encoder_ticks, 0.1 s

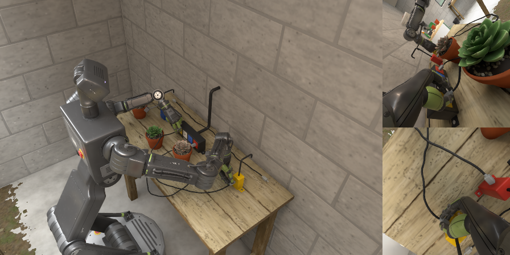R joints 71 41 -86 78 64 -91 -55, 496 -350 60, 4 -82 -58, -7 57 -82, 8, tips 18 38 124, 26 58 127, 7 62 126, -11 42 56, -22 42 51. L joints 33 30 -29 88 80 -75 -71, 495 120 61, 23 -18 -96, 4 98 -18, 8, tips 18 -36 124, 26 -58 127, 6 -60 126, -10 -43 56, -22 -42 51. Torso joints 437. Base. Camera -261 -1043 1276, 45 61 -65, 81 -59 1
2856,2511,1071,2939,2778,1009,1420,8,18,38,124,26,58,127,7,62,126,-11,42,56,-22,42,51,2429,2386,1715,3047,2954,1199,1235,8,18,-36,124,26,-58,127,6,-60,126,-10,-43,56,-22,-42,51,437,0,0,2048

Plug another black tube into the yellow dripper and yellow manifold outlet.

2863,2498,1075,2905,2770,1021,1400,0,17,54,117,22,44,122,5,49,121,-11,42,56,-21,41,52,2444,2379,1716,3014,2948,1206,1216,0,17,-55,117,21,-42,121,5,-48,121,-10,-43,56,-22,-42,51,437,0,0,2048
